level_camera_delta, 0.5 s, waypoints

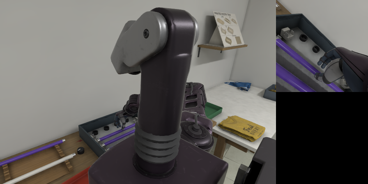R -68 532 810, 1 100 0, -65 1 76, 19, tips 12 24 104, 21 55 105, 5 55 105, -8 33 51, -18 33 46. Base. Camera 591, 2 38 93, 100 -4 0

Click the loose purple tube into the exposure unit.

R501504499500500500489t500505500i499493500m500493500r500500505l500500505 B500500500
